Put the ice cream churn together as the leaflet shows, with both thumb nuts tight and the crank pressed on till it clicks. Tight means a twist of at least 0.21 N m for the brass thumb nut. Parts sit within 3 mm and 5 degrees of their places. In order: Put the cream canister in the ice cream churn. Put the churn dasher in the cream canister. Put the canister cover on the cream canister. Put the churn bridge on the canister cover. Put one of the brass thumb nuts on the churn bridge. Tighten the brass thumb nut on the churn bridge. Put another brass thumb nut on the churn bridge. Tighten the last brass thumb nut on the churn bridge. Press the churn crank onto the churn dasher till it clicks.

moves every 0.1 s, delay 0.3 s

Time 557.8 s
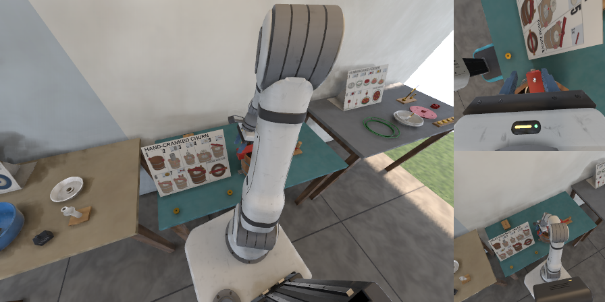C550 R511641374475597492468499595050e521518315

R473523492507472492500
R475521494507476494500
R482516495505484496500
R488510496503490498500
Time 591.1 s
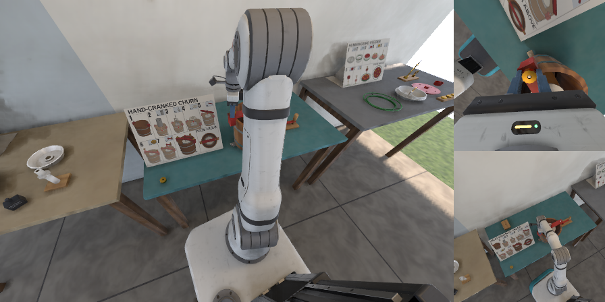C550 R507611404500600501507499600035e516519318

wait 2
R500493500
R500485499500499500500
R498478498500498500500
R495476496500496500500
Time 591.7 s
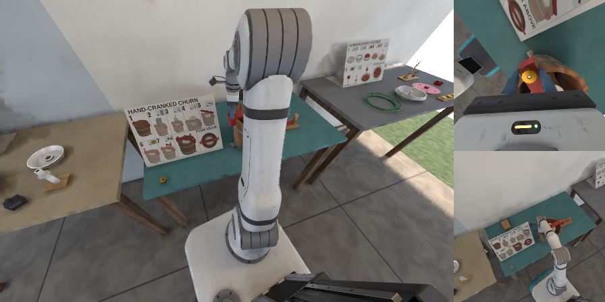C550 R507611404500600500507500600044e516519317

R487484491500492500500
R478496484500488500506
R467511477500482500500
R459521471500476500500
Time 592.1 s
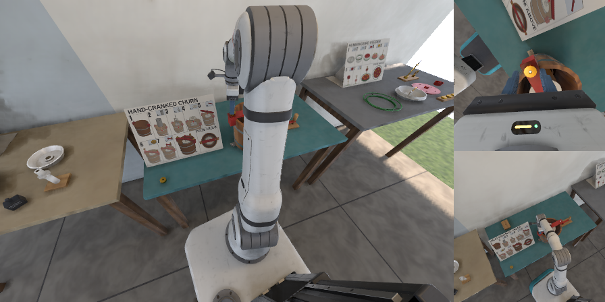C550 R505602402500600501503499600044e515517313

R455528467499471500500
R454531467499467500500
R455533467500465501500
R455532467500464501500
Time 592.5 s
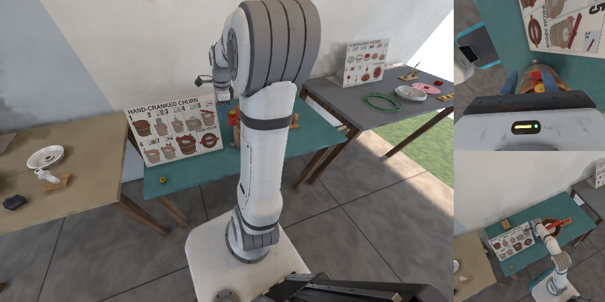C550 R490608392500600501473499596050e512516307

R456531467500463501500
R456531469499463501500
R456532469499463501500
R456532468500463500500
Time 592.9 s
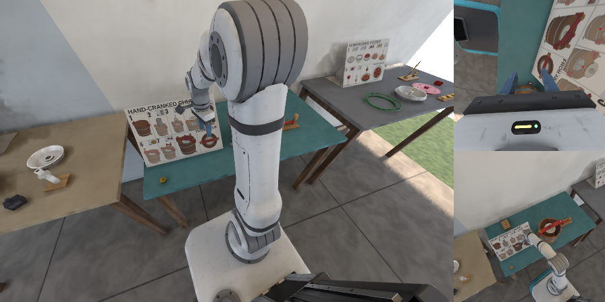C550 R471622378500600501428500569050e506516306

R455532468500463500500
R454533467499464501500
R453534467499467501500
R454533467500469501500
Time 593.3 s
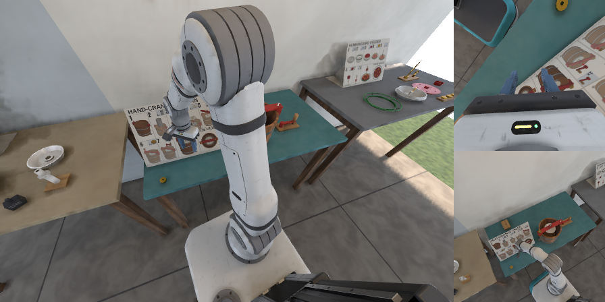C550 R452635364501600500402501521050e495519309

R459529471500474501500
R466524476499480501500
R475517483499488501500
R484511490500493500500
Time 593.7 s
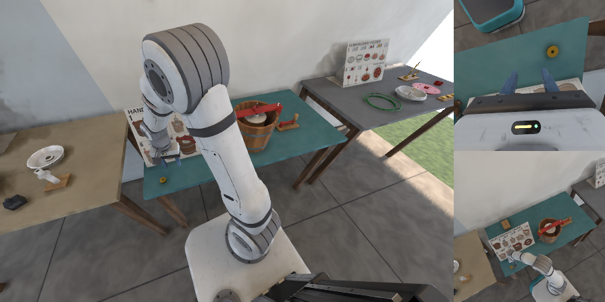C550 R432649350501600500404501473050e481524310

R493505495
hold
hold
hold
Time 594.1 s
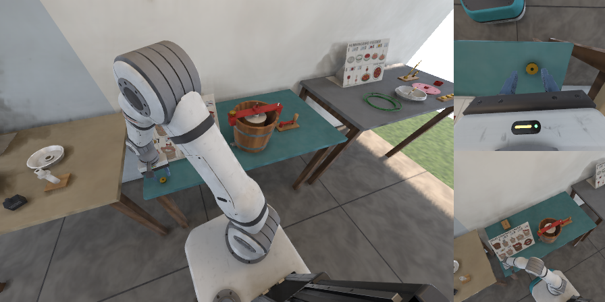C550 R423656344501600500410501457050e474528310

R498503502
R497508504500500501500
R498516503
R499520501
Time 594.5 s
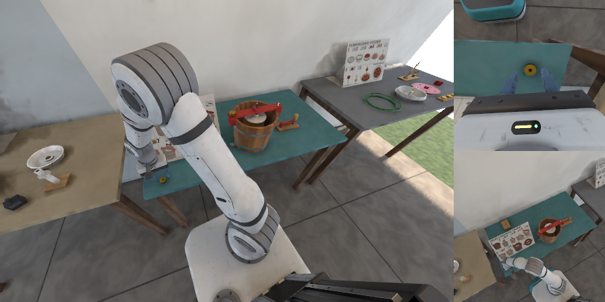C550 R423656343500600500410500457050e473528311

R500517500
R500511500
R500505500
R500502500
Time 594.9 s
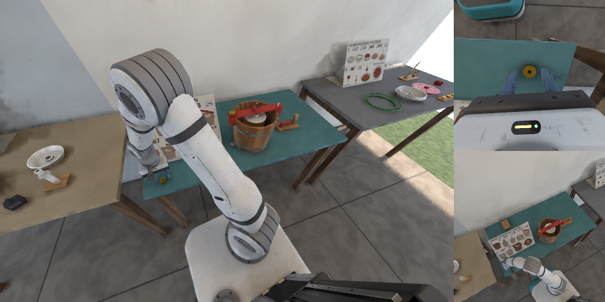C550 R422663344500600500410500457050e469532314

hold
R500500500500500500460
R500500500500500500460
R500500500500500500460
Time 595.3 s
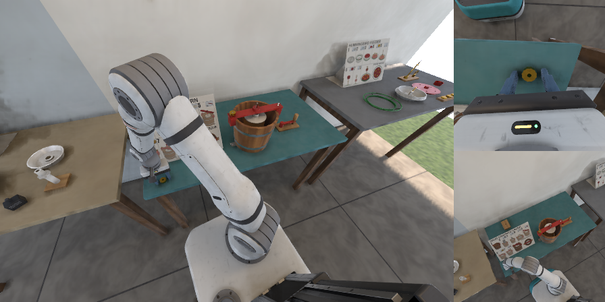C550 R422665344500600500410500457050e468532314

hold
R500499500500500500460
hold
hold
hold
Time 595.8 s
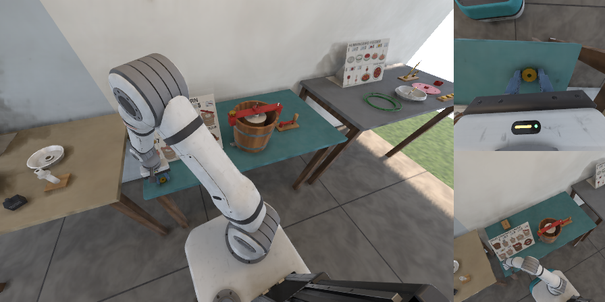C550 R422665344500600500410500457029e468532314

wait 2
R500493500
R501485500
R506473502500497500500
R513463506500493500500
R525457514500489500500
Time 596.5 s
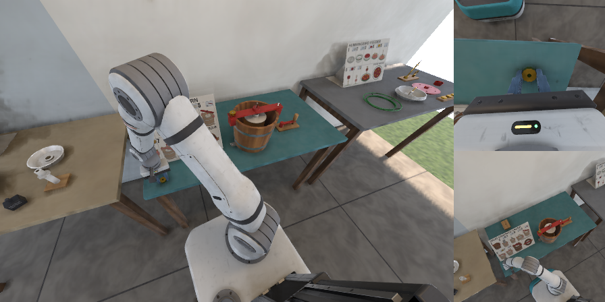C550 R422663344500600500410500457028e470531313

R537457520500486500500
R545459524499484500500
R548462526500483500500
R549464527500481499500
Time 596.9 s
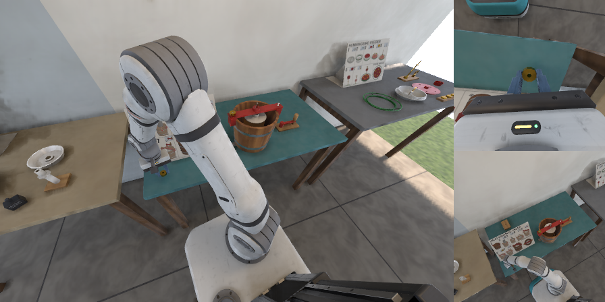C550 R430648349499600500416499446028e485522309

R550464526500480499500
R550464527500479499500
R550464527500478499500
R550465527500477499500
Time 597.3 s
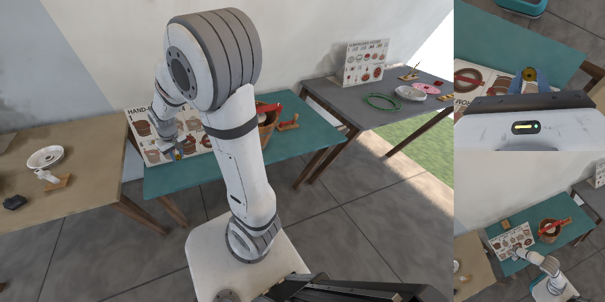C550 R450631360499600499433499426028e501516303

R550465528501477500500
R550466528501477500500
R551467528500476499500
R552469529500476499500
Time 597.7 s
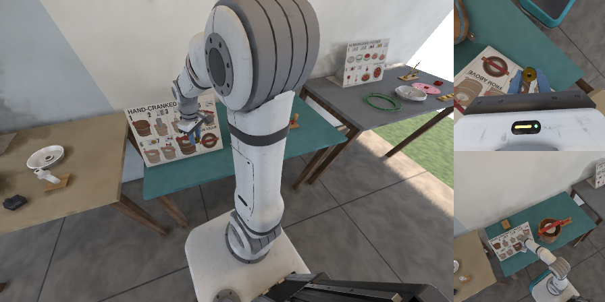C550 R472616371499600499460499408028e511514298

R553472530500476499500
R555475530500476499500
R556477531500477499500
R557480531501477500500
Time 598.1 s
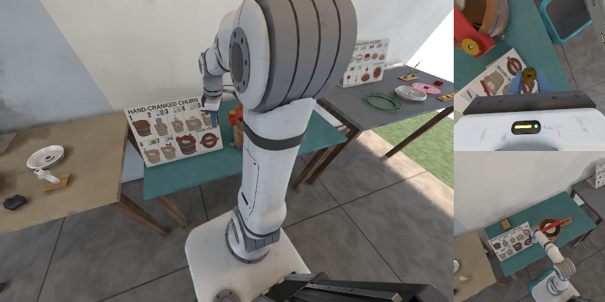C550 R494602383499600499494499400028e516513298

R557484531501477500500
R558489532500478499500
R559494533500479499500
R560499533500481500500
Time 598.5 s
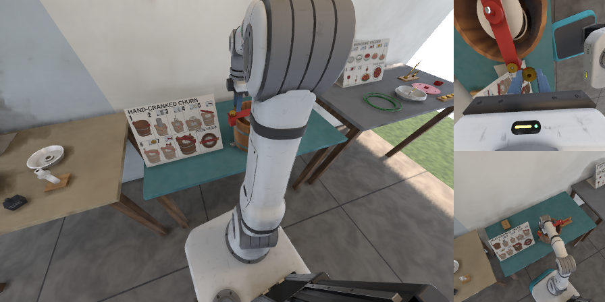C550 R517592395499600499529500404028e520515306

R559502533501482500500
R557509532501483499500
R553515529501485499500
R541522522500488500500
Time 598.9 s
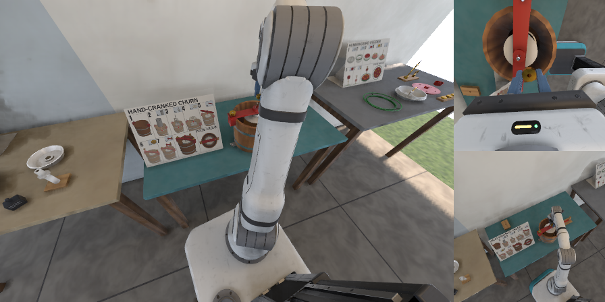C550 R543590409499600499556500417028e527520321

R527526515500491500500
R513524508501494499500
R505518503
R500510500
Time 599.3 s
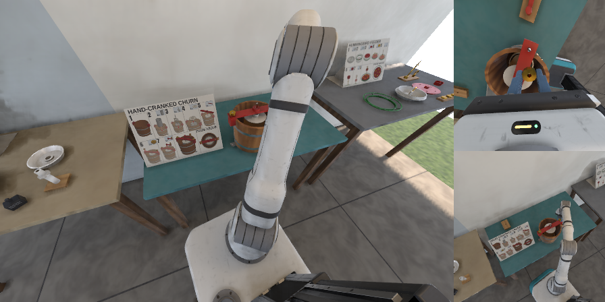C550 R562597419499600499571500430028e535528333

hold
hold
hold
R501500501
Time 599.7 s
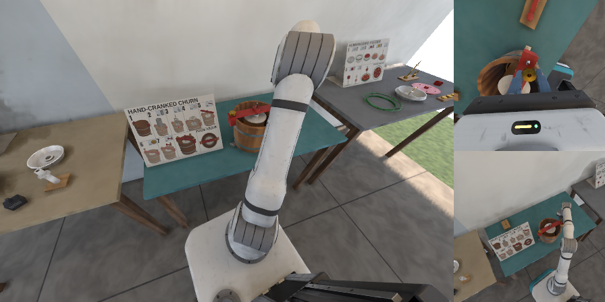C550 R564603421500600500574500433028e536528334

R502501503
R503503504
R503503504
R503503504
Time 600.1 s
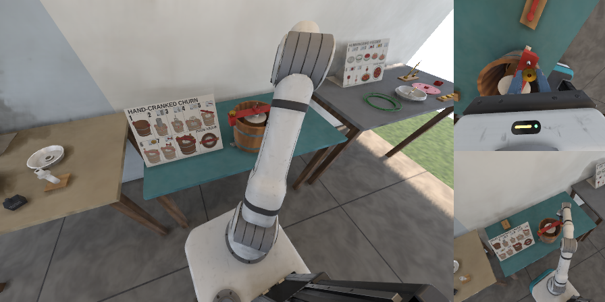C550 R565603421500600500574500433028e537529334

R503502504
R503503503
R501504501
R500505500
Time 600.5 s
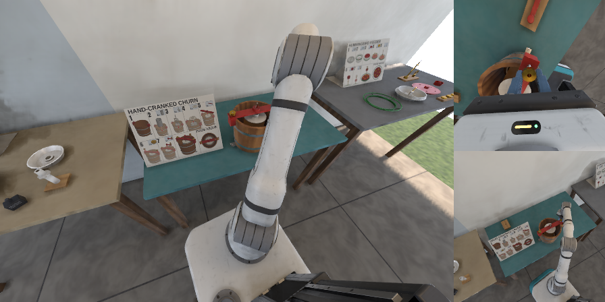C550 R566605423500600500574500433028e537530336

R500506500
R500506500
R500505500
R500505500
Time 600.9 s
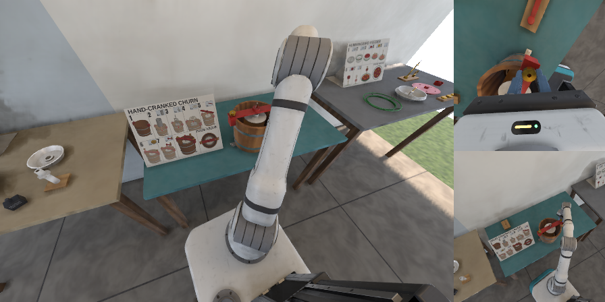C550 R566607423500600500574500433028e538531337

R500506500
R500505500
R500505500
hold
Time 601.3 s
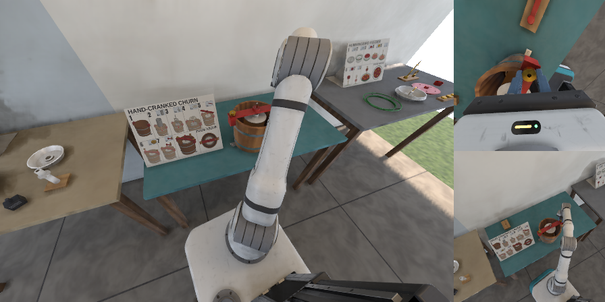C550 R566609423500600500574500433028e538531337

R500500501
hold
hold
hold
hold
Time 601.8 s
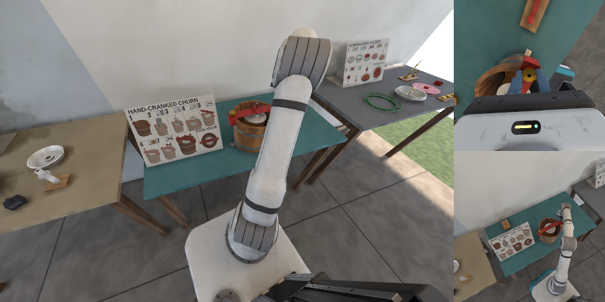C550 R566609423500600500574500432028e538531337

R500500501500524500500
R500501501500548499500
R500501500500557499500
R501501500500558499500
R501501500500559500500
R501501499500558500500
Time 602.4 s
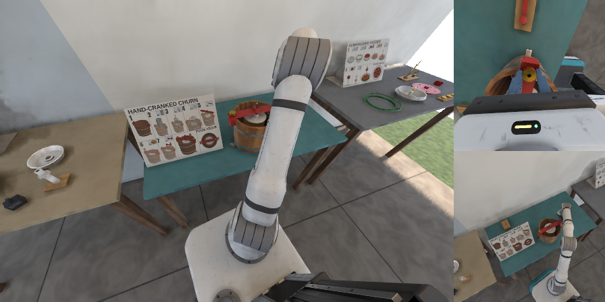C550 R566609423500600500537500407028e538531337

R501501499500558499500
R501501499499558499500
R500501498499558500500
R500501498500558500500
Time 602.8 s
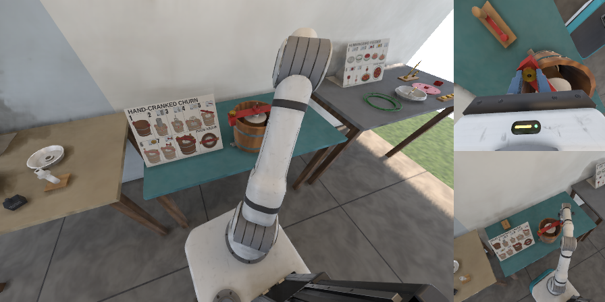C550 R566609424500600500454500411028e538531337

R500501498500558500500
R500501498499558500500
R499501498499558500500
R499501498499558500500
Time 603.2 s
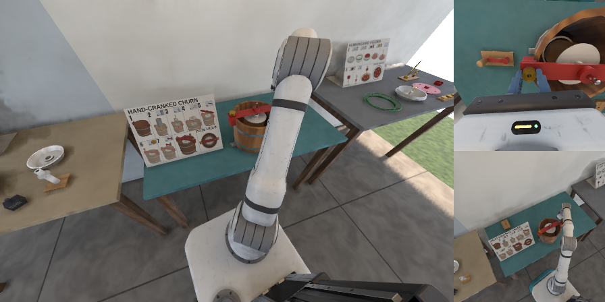C550 R566609424500600501402500478028e538531337

R499501498499558500500
R498501498499558500500
R498501498499558500500
R498501498499558500500
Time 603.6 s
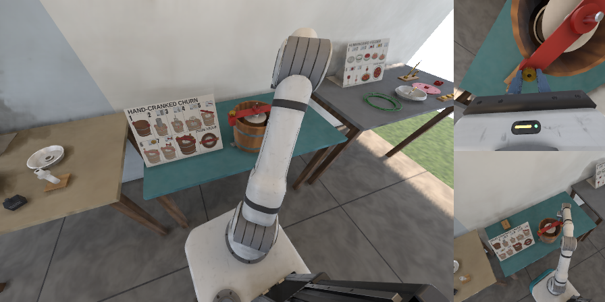C550 R567609424500600500420500560028e538531337

R498501499500558500500
R498501499500558500500
R498501499499558500500
R498501500499558500500
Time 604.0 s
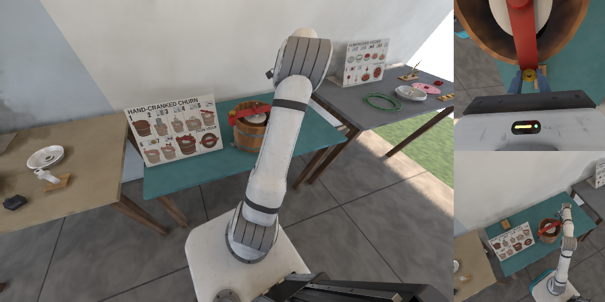C550 R567610424500600500494500600028e538531337

R498501500500558500500
R498501500500558500500
R498501500500558500500
R498501501500554500511
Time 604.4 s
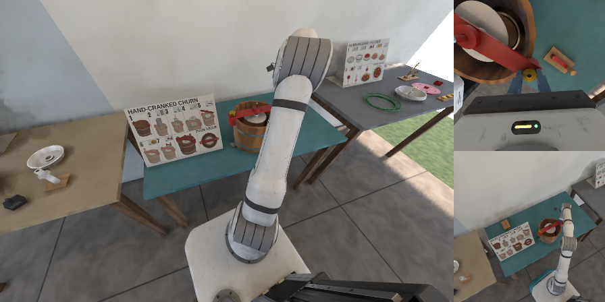C550 R567610423500600500572500570028e538531337

R499501501500534500500
R499501501500512500500
R499501501500502500500
hold
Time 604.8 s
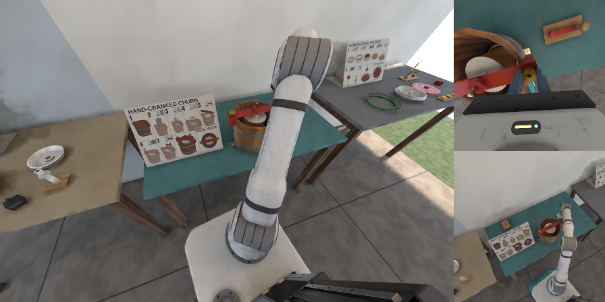C550 R567610423500600500600500497028e538531337

hold
hold
hold
hold
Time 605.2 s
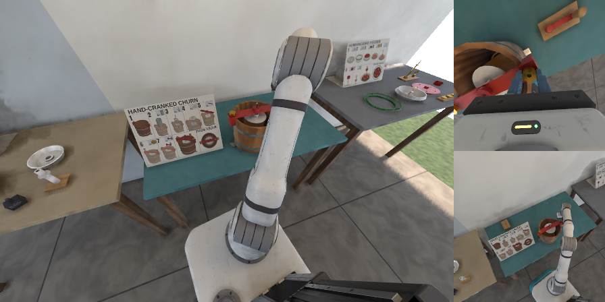C550 R566610423500600500600500492036e538531337

hold
R500500500500475500500
R500499500500451500500
R500500500500441500500
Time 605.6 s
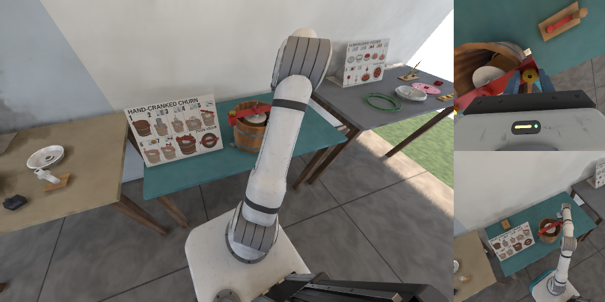C550 R566610423500600500600500492039e538531337

R500500499500441500500
R500500499500441501500
R500499500500440501500
R501500500500440500500
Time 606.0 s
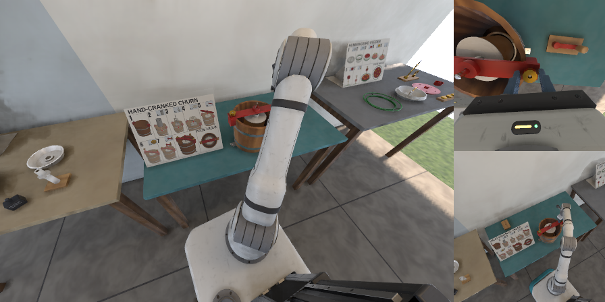C550 R566610423501600500575499566039e538531337

R500500500500441500500
R500499500500441500500
R500500500500440500500
R500500500499440501500
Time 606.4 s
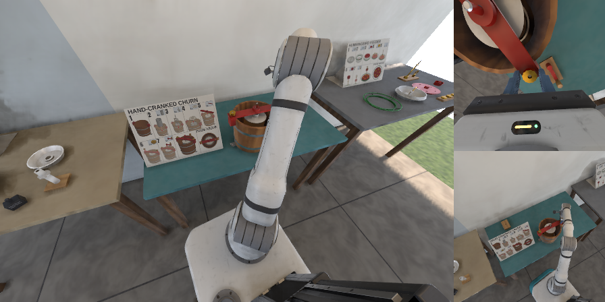C550 R566610423500600500497500600039e538531337

R500500500499441501500
R500500500500441500500
R500500500500441500500
R500499500500441500500
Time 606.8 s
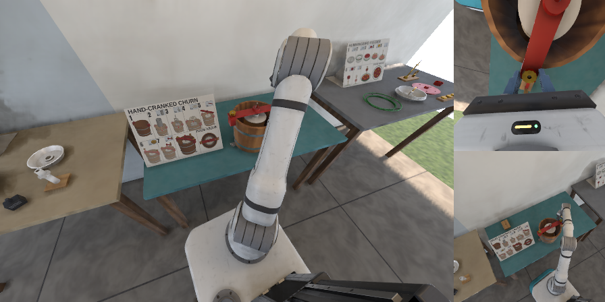C550 R566610423500600500420500560039e538531337

R500500500500440501500
R500500499500440501500
R500500500500441500500
R500500500500441500500
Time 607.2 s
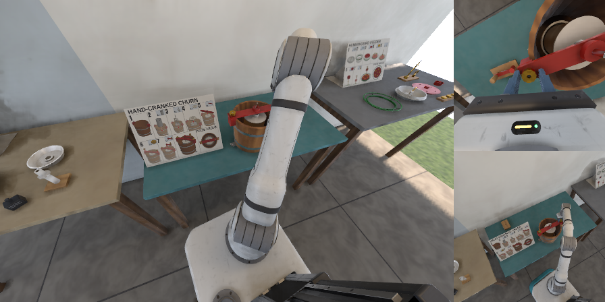C550 R566610423500600500403500476039e538531337

R500500500500441500500
R500500500500441500500
R500500500500440501500
R500499500500440501500
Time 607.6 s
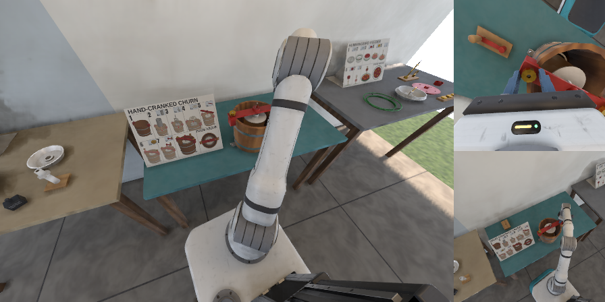C550 R566610423500600500457500410039e538531337

R500499500500441500500
R500500500500441500500
R500500500500445500461
R500500500500465500500
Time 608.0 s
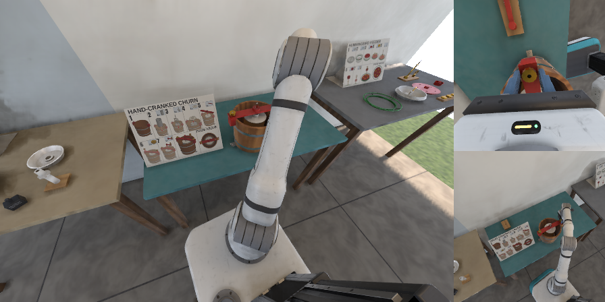C550 R566610423500600500542500409039e538531337

R500500499500487500500
hold
R499500500500504501500
R499500500500525500500
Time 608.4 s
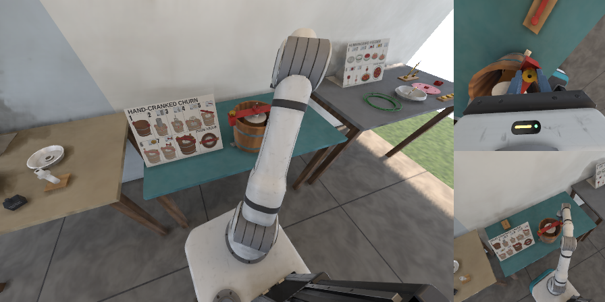C550 R566610423501600500583499444028e538531338

R499500500500547500500
R500500500501557500500
R500500500500560500500
R500500500500560500500
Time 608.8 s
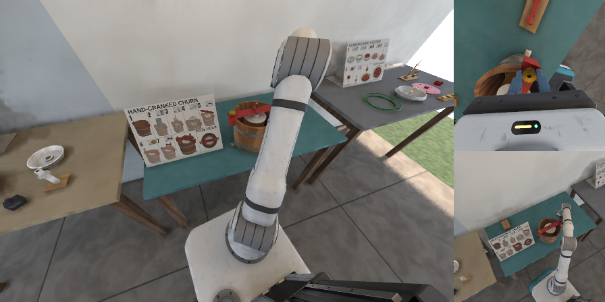C550 R566610423500600500558500419028e538531337

R500500499500560499500
R500500499500559499500
R500500499500559500500
R500500499500560500500
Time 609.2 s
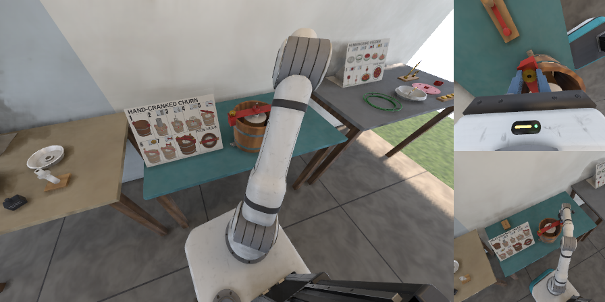C550 R566610423500600500473500404028e538531337

R500500499500560500500
R500500499500559500500
R499500499500559499500
R499500499500560499500
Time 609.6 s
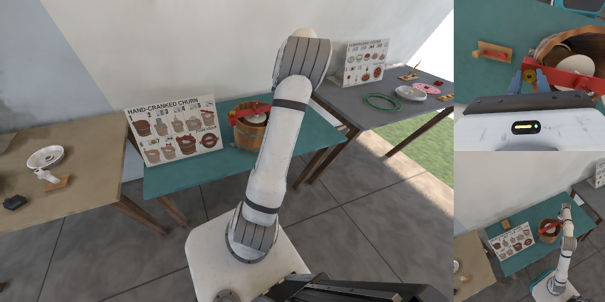C550 R566610424500600500408500460028e538531337

R499500499500560500500
R499500499500559500500
R499500499499559500500
R499500499499559500500
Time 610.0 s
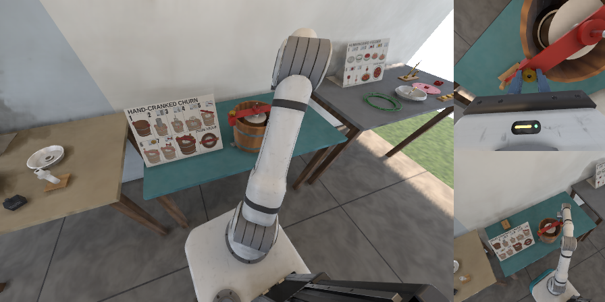C550 R567610424500600500411500545028e538531337

R499500499500560500500
R498500499500560499500
R498500499500559499500
R498500499500559500500
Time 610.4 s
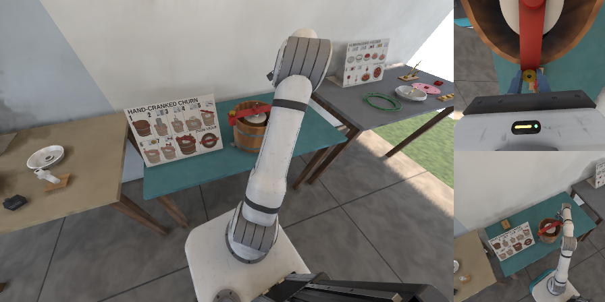C550 R567610423500600500479500598028e538531337

R498500499500560500500
R498500500500560500500
R499500500500559500500
R499500500500559500500
